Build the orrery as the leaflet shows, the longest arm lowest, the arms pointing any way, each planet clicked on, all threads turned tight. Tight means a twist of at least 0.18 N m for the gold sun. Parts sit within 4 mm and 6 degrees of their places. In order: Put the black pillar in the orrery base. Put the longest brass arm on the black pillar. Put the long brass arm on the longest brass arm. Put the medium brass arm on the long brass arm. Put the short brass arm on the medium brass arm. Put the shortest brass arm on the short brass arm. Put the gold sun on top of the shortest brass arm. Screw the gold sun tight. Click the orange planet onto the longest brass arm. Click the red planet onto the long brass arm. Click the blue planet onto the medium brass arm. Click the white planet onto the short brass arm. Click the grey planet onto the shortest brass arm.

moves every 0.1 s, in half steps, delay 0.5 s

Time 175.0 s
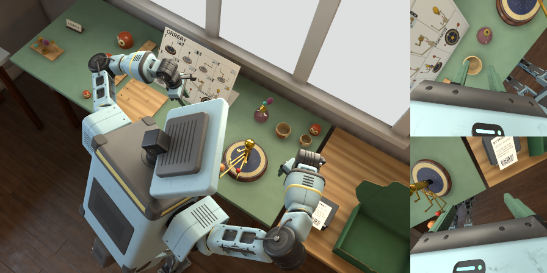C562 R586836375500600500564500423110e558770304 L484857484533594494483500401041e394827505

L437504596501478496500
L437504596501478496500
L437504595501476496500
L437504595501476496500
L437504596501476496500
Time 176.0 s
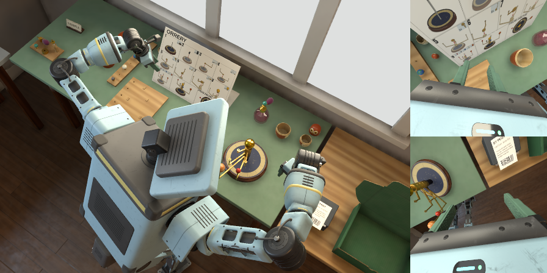C562 R586836375500600500564500423110e558770304 L449859535539592510526500403041e362816490

L445534585503480497500
L453548573501482498500
L460558560501484498500
L470572549503488499500
L473584539503490499500
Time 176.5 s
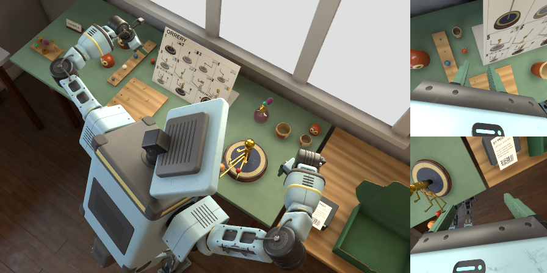C562 R586836375500600500564500423110e558770304 L431861561538590519546500411041e363817490

L482590528502492501500
L489588519e521520512
L497568509500498500500
L499540504
L499522497
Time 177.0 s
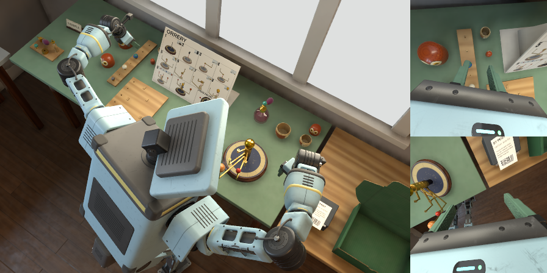C562 R586836375500600500564500423110e558770304 L419874579537589526559499419041e368822494

L500506500
hold
hold
L500508500
L500520500
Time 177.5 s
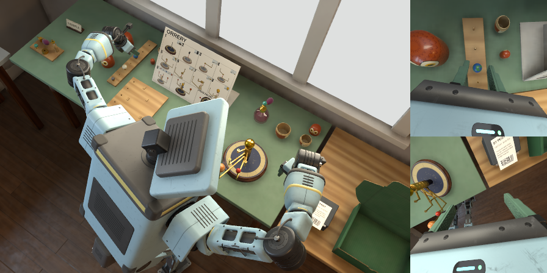C562 R586836375500600500564500423110e558770304 L416894584536589528562500421041e373827497

L501530498
L501534498
L502530501
L500524500
L500514500
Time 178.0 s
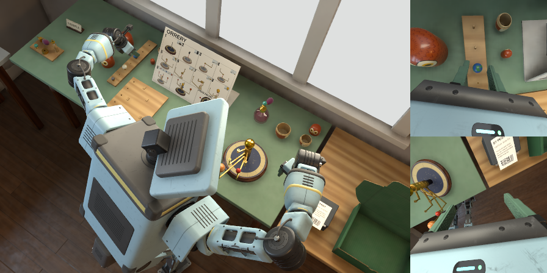C562 R586836375500600500564500423110e558770304 L416895584536589528562500422041e374827497

hold
hold
L500500500500500500460
hold
hold
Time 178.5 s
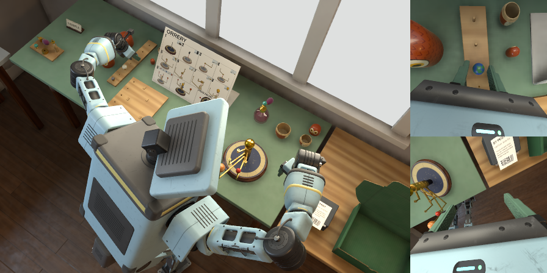C562 R586836375500600500564500423110e558770304 L416903584536589528562500421041e376830498

hold
L500498500
L500490500
L500482500
L500470500
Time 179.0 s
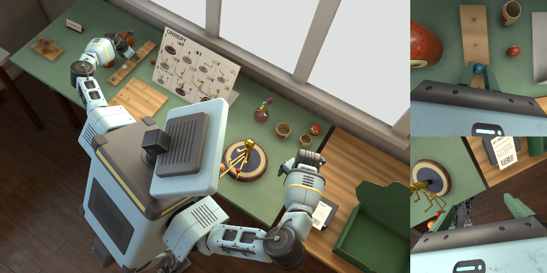C562 R586836375500600500564500423110e558770304 L416904584536589528562500422023e376831498

L500462500
L498462499
L500470500
L500482500
hold
hold
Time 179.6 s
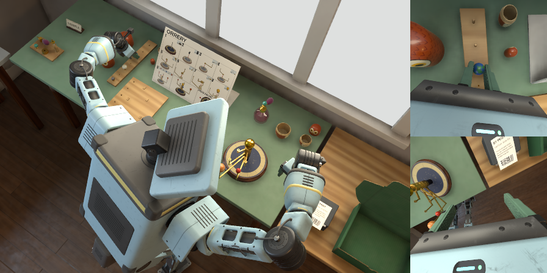C562 R586836375500600500564500423110e558770304 L416900584536589528562500422023e375829497

hold
L500488500
L504472495
L515452482
L529442466
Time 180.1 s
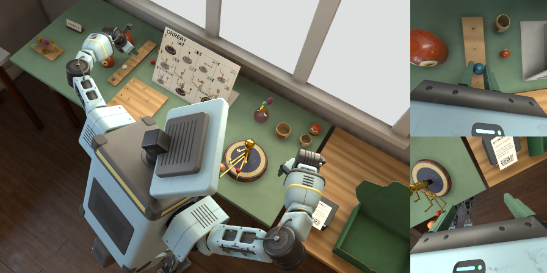C562 R586836375500600500564500423110e558770304 L416893584536589528562500422023e373827497

L545444450
L557456435
L567470424
L573480419
L576488416
L575494414497500501500
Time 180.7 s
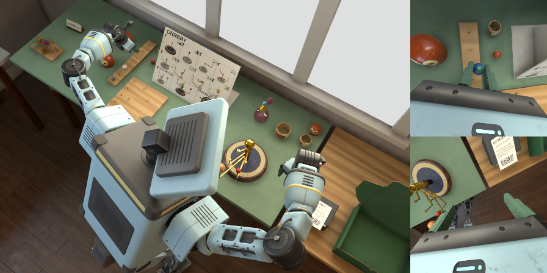C562 R586836375500600500564500423110e558770304 L419884580536589528562500422023e369823495

L573494413
L573494413
L571492413
L572490411
L568488409500502500500
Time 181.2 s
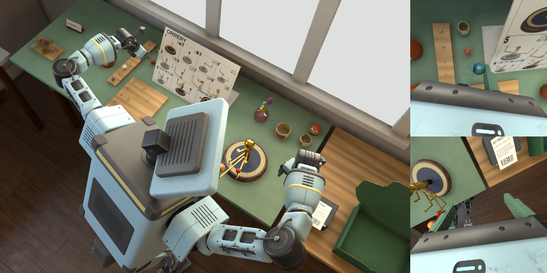C562 R586836375500600500564500423110e558770304 L437876560535589529562500422023e363818491

L565486411
L565484411498504499500
L564482408e551520529
L562482407499504502500
L560478407
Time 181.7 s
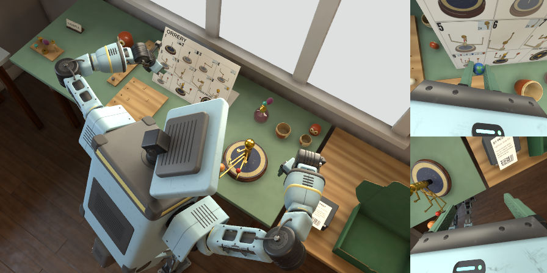C562 R586836375500600500564500423110e558770304 L455875539535589528562500422023e366820493

L559480404498504499500
L556480405498504499500
L556482405500506500500
L557484403500506500500e610516519
L556484401500506500500e618510514
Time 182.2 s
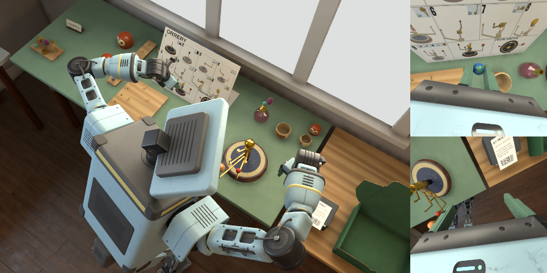C562 R586836375500600500564500423110e558770304 L473870515536589527561500420023e378826500

L554486400500506500500e624510503
L552490400500506500500e627512494
L552490400500508500500e625492487
L552492400498508499500e619462480
L550492399498508499500e614448472
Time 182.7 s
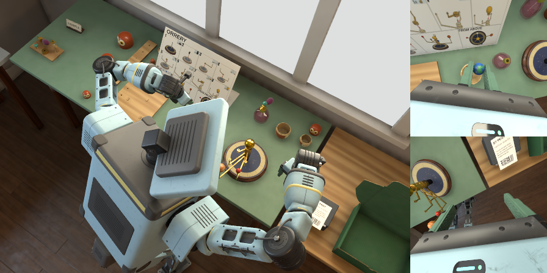C562 R586836375500600500564500423110e558770304 L490865486537589525557500418023e403833507

L548496398500508500500e610446464
L548498398500508500500e610456452
L549498396500508500500e605454441
L548498398500508500500e597464434
L544498405499508497500e583480434
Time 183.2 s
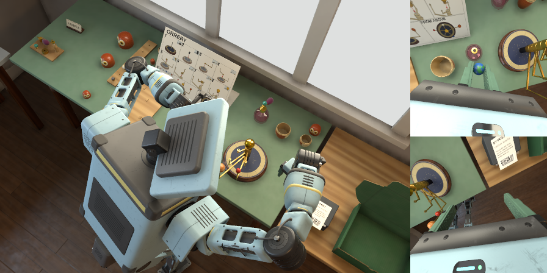C562 R586836375500600500564500423110e558770304 L503862462538589524552500415023e437831505

L539502414498508499500
L530502438
L518502462500504500500
L508502484
hold
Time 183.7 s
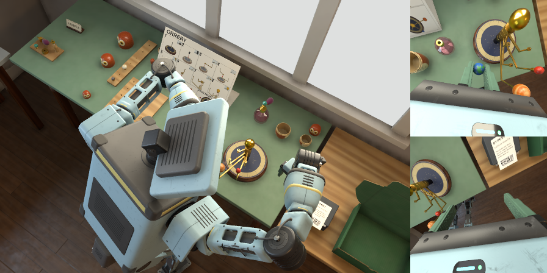C562 R586836375500600500564500423110e558770304 L518860432540589521546501411023e466818491

hold
hold
L513502500
L525502500
L534502501
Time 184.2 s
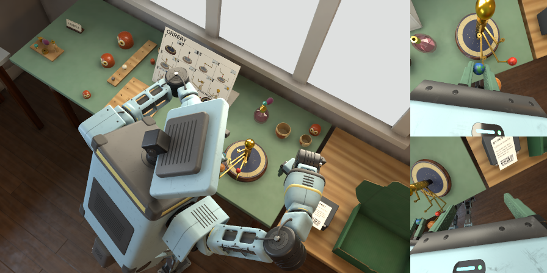C562 R586836375500600500564500423110e558770304 L525861417541589519541500409023e478818480

L534504499
L523506500
L510508501
L504510501501500498500
L502512501
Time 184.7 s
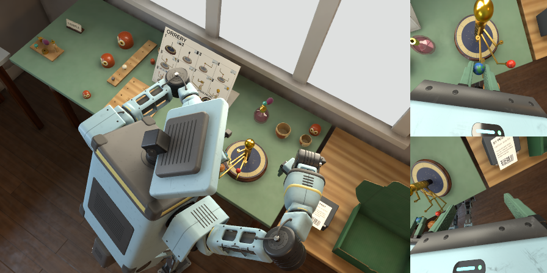C562 R586836375500600500564500423110e558770304 L528861417541589519541500409023e478818479

L500512500
L498514499
hold
hold
L498506499
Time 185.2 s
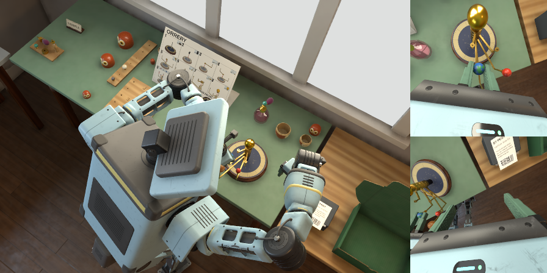C562 R586836375500600500564500423110e558770304 L533863418541589519542500409023e480819478

L498496499
L496488499
L492480499
L479486499
L468496501
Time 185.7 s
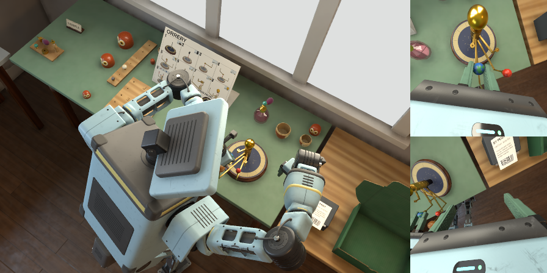C562 R586836375500600500564500423110e558770304 L533863418543588520542500409023e480819478

L468500501
L475500500
hold
hold
L500500500
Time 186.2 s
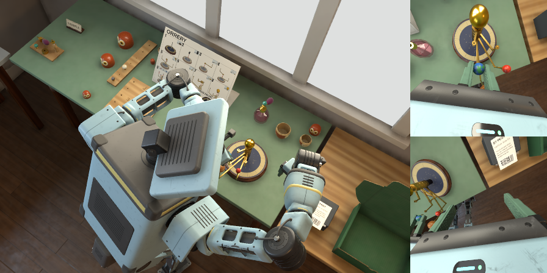C562 R586836375500600500564500423110e558770304 L530861417542589519541500409023e479818478

hold
L503500499
L511502500
L523504500
L532506500
L534506499
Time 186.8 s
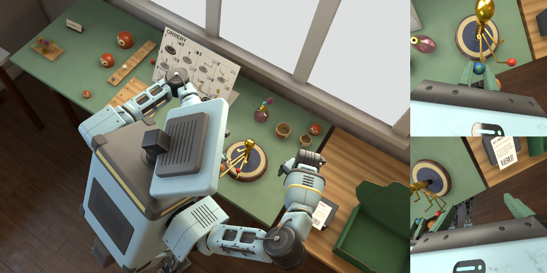C562 R586836375500600500564500423110e558770304 L525861417542589519542500409023e478818480

L523508500
L511508500
L502510501
L500512500
L500512500
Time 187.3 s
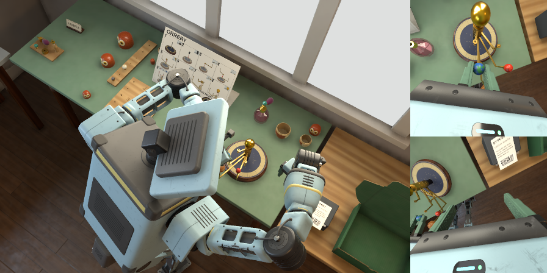C562 R586836375500600500564500423110e558770304 L531862417541589519542500409023e479818478

L500508500
L500504500
hold
hold
L500510500499500502500
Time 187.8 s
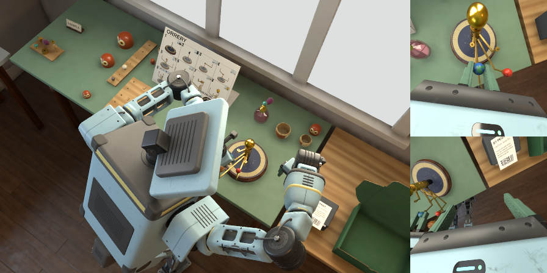C562 R586836375500600500564500423110e558770304 L533864417542589519542500409023e480820478

L502518501
L504522501
L506528502
hold
hold
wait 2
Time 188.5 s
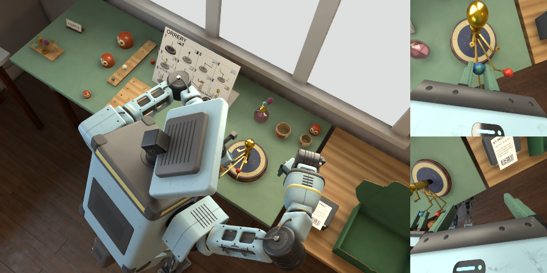C562 R585836375500600500564500423110e558770304 L533865417542588519542500409023e480820478

L504520501
L502512501
L500506500
L498498499
hold
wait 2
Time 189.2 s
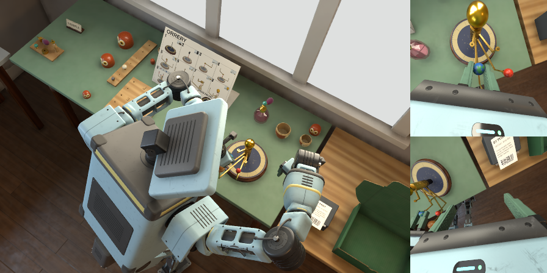C562 R585836375500600500564500423110e558770304 L533865417543588520542500409023e480821478

hold
L498498499500500500513
hold
hold
hold
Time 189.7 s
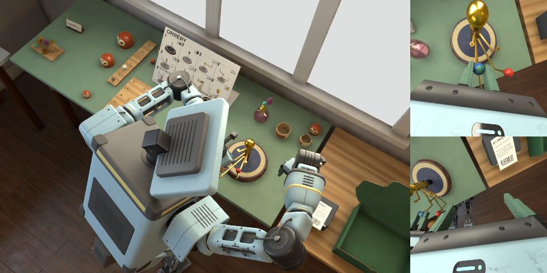C562 R586836375500600500564500423110e558770304 L533865417541589519542500409023e480821478

L500498500
L500486500e500486500
L500474500e500478500
L497464503
L492458510
L476460527499504502500
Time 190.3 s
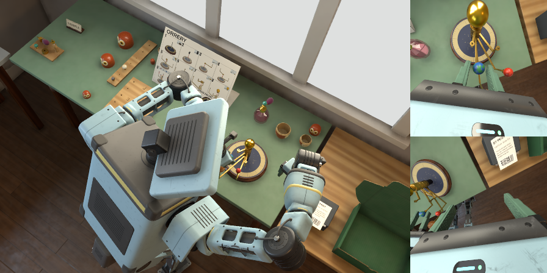C562 R586836375500600500564500423110e558770304 L533865417541589519542500409036e480820478

L458470549499506504500
L443480567499506504500
L432490578499508504500
L427498582499508504500
L426502584499508504504e389510569
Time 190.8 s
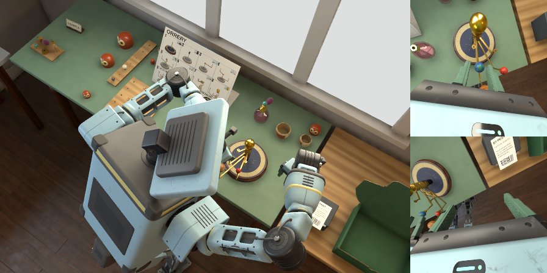C562 R586836375500600500564500423110e558770304 L531856419541589519541500409036e479815478

L427504582499508504500e381510562
L427506582499510504500e372512551
L429508583500510506500
L429504583501508504500
L427508582499508504500
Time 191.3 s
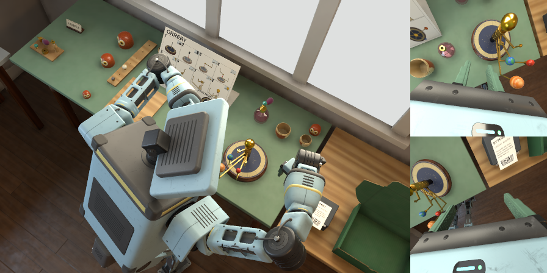C562 R586836375500600500564500423110e558770304 L514852438540590515535500406036e460815495

L429506583499508504500
L429506583498508506500
L429504583501508504500
L428504585501508504500
L426506584501508504500
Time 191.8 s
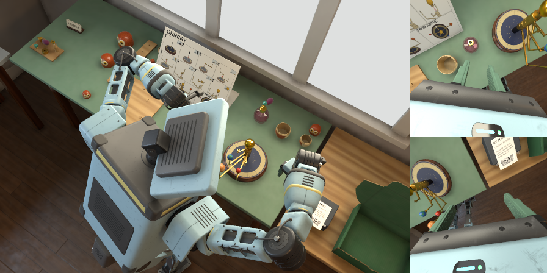C562 R586836375500600500564500423110e558770304 L495854460538592511526500404040e425819508

L427506582499510504500
L429506583499510504500
L429504583501508504500
L429504583501508504500
L428506585501510504500
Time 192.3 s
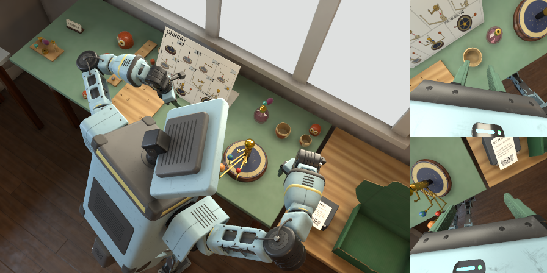C562 R586836375500600500564500423110e558770304 L475855483535593507519500402040e387821504

L428506585501510504500e462496470
L428506585501508504500e473500476
L429504583501508504500e479502482
L427506582501510504500
L428506585502510505500
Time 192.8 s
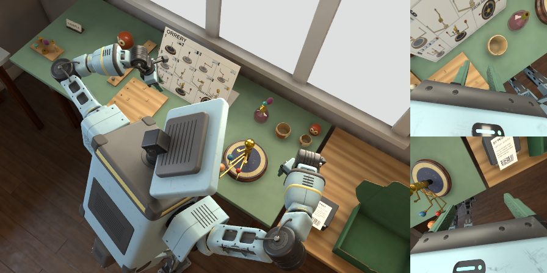C562 R586836375500600500564500423110e558770304 L455856505532595503511500401040e364818491

L428508585502508505500
L429504583501508504500
L429510581501508504500
L434518579502508505500
L439528572502508505500
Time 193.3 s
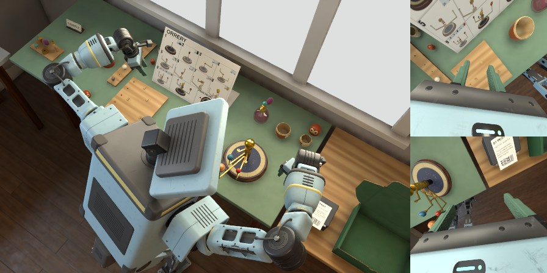C562 R586836375500600500564500423110e558770304 L435858528529596500502500400040e356817484

L445540566501508504500
L455552556501506503500
L462564548501504503500
L467576539501504503500
L474586531
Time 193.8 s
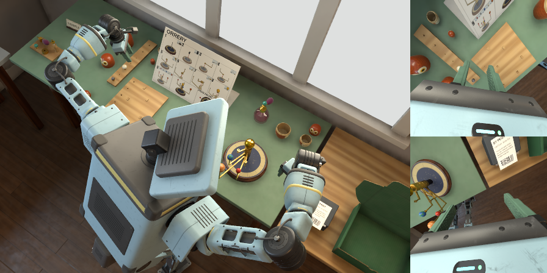C562 R586836375500600500564500423110e558770304 L418860547526597499495500400040e358817486

L485590520502502501500
L492586512
L494564506
L497540503
L500518500
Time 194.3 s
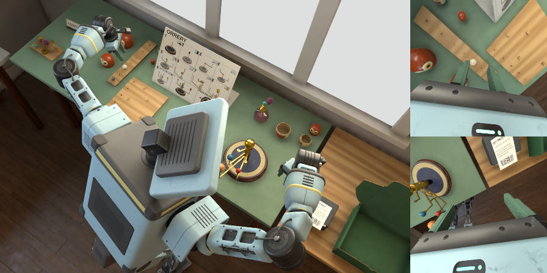C562 R586836375500600500564500423110e558770304 L404878562523597497489499401040e364820491

hold
hold
L500500500499500502500
hold
hold
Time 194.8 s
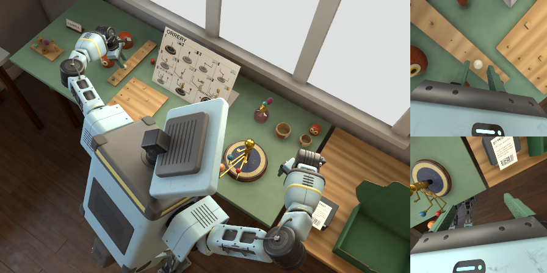C562 R586836375500600500564500423110e558770304 L402895565523597497489500401040e368823494

L500508500
L498520499
L498530499
L500532500
L502528501
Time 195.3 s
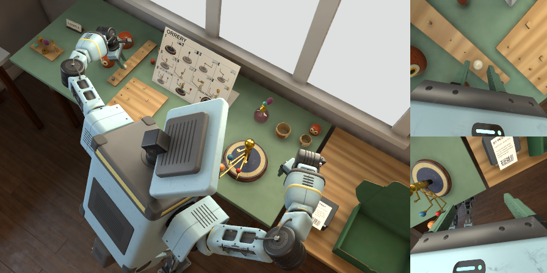C562 R586836375500600500564500423110e558770304 L402895565522597497489500401040e369823494

L499522502
L500514500
hold
hold
L500498500500500500460
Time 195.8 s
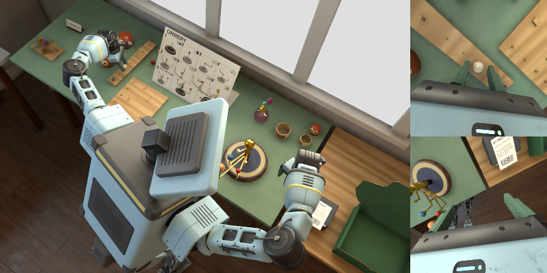C562 R586836375500600500564500423110e558770304 L402902564522597497489500401040e370825495

hold
hold
hold
hold
L500492500
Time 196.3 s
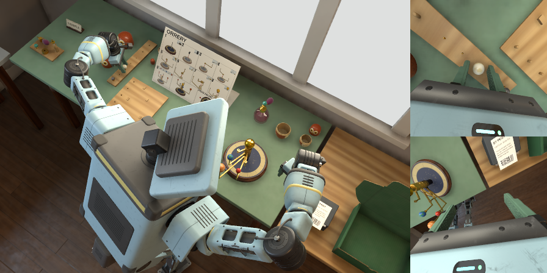C562 R586836375500600500564500423110e558770304 L402904564522597497489500401040e371826496

L500482500
L500470500
L500462500
L500462500
L500470500
L500484500
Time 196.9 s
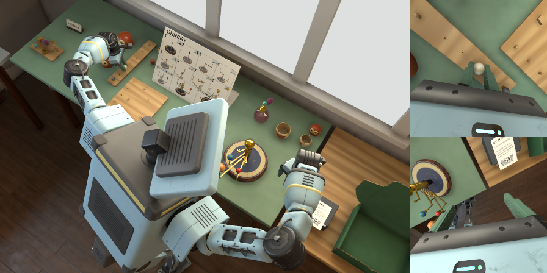C562 R586836375500600500564500423110e558770304 L402903565522597497489500401022e371825495

L500494500
hold
hold
L500488500
L503472497
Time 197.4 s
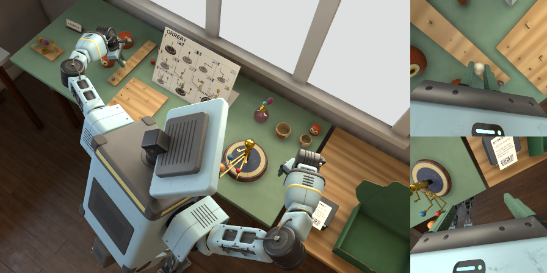C562 R586836375500600500564500423110e558770304 L402895564522597497489500401022e368823494

L512452483502502501500
L524440468502504501500
L539442450500506500500
L552450436499506502500e469492479
L561462424499506502500e473498480
L566472419499508502500
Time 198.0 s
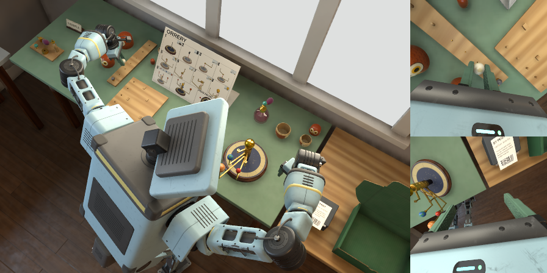C562 R586836375500600500564500423110e558770304 L403891564522597497489500401022e368822494

L567478418497508501500
L568488416497508501500
L568488416499508502500
L568488414499508502500
L568486414500508500500
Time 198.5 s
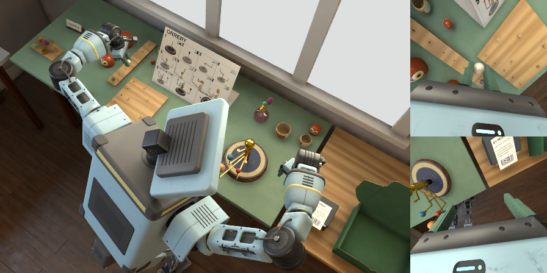C562 R586836375500600500564500423110e558770304 L414877550521598498484501401022e360819488

L566484415500508500500
L564482414499508502500
L564482414497506501500
L564482414498506499500
L564480414500506500500
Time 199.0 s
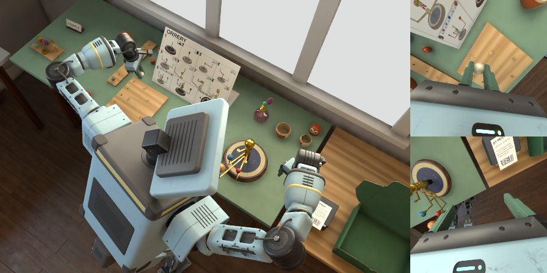C562 R586836375500600500564500423110e558770304 L432873528518598496477501403022e359818486

L562476414500504500500
L560474413499504502500e564504541
L560474413499504502500
L562472414500504500500
L562476414498504499500
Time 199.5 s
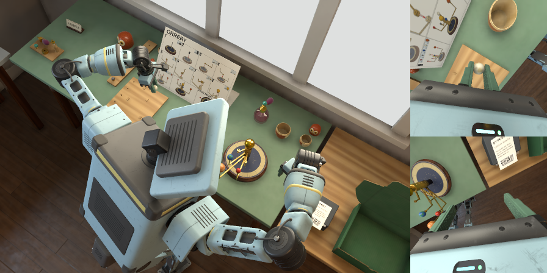C562 R586836375500600500564500423110e558770304 L450868505518598495471500404022e365819492

L563476416
L565476417498502499500
L569478418
L574480422499502497500e628484504
L576482423
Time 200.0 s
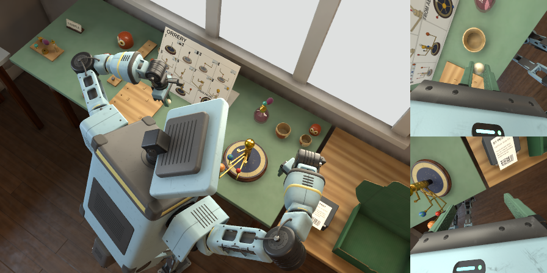C562 R586836375500600500564500423110e558770304 L467861481517599495467501406022e384821502

L577482425499502497500
L580486428
L583488432
L585490432
L588490436499500497500e599482454
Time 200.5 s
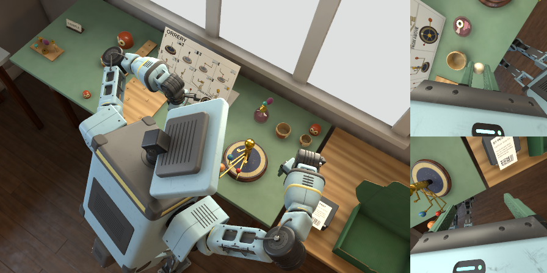C562 R586836375500600500564500423110e558770304 L485855459517598494465500406022e417819508

L589492438499500496500
L591496441
L591500439499500496500
L591510441
L587518444497500497500
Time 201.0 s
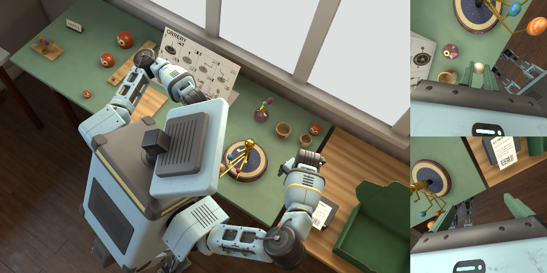C562 R586836375500600500564500423110e558770304 L507852440518598493464500407022e449816501

L573530454
L557540465499498497500
L533538480
L515530493499500497500
L504518501
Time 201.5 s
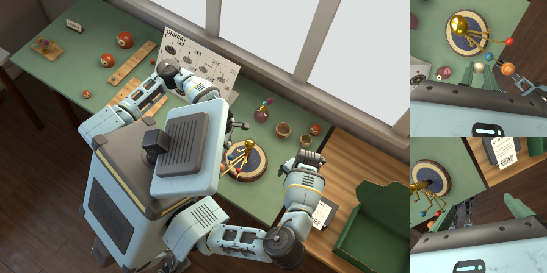C562 R586836375500600500564500423110e558770304 L532851424520598493464501407022e472813485

hold
L500500500
hold
hold
L508502496
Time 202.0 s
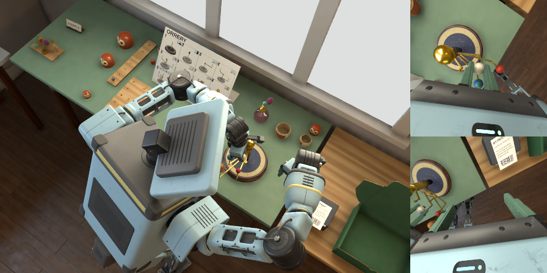C562 R586836375500600500564500423110e558770304 L545860415521597492465500406022e481818476

L515504493
L520506492
L517506493
L510508497
L503510499
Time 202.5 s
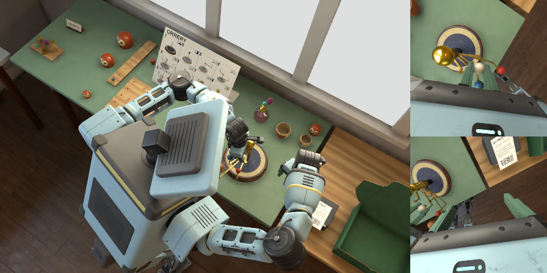C562 R586836375500600500564500423110e558770304 L545861415521597492465500406022e481818476

L500510500
L500510500
L500510500
L500508500
hold
